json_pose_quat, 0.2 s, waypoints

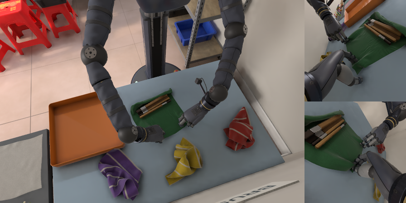R 613 -215 21, 17 0 -99, -23 97 -3, 0, tips 17 55 122, 23 70 125, 6 63 125, -10 43 56, -22 42 51. L 568 -28 15, 0 -1 -100, -24 97 -1, 56, tips 15 -12 125, 24 -82 126, 7 -84 125, -10 -40 66, -22 -39 60. Base. Camera 829 -262 847, -44 10 -89, 28 96 -3
{"right": {"position": [0.613, -0.215, 0.021], "rotation": [0.085, -0.116, 0.990, -0.008], "gripper": 0.000, "thumb": [0.017, 0.055, 0.122], "index": [0.023, 0.070, 0.125], "middle": [0.006, 0.063, 0.125], "ring": [-0.010, 0.043, 0.056], "little": [-0.022, 0.042, 0.051]}, "left": {"position": [0.568, -0.028, 0.015], "rotation": [0.002, -0.122, 0.993, -0.003], "gripper": 0.056, "thumb": [0.015, -0.012, 0.125], "index": [0.024, -0.082, 0.126], "middle": [0.007, -0.084, 0.125], "ring": [-0.010, -0.040, 0.066], "little": [-0.022, -0.039, 0.060]}, "base": [0.000, 0.000, 0.000]}

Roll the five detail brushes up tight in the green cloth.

{"right": {"position": [0.614, -0.216, 0.021], "thumb": [0.016, 0.060, 0.119], "index": [0.024, 0.069, 0.124], "middle": [0.006, 0.058, 0.122], "ring": [-0.010, 0.042, 0.056]}, "left": {"position": [0.567, -0.026, 0.014], "rotation": [0.000, -0.122, 0.992, -0.001], "gripper": 0.055, "middle": [0.006, -0.080, 0.125], "little": [-0.021, -0.039, 0.060]}}
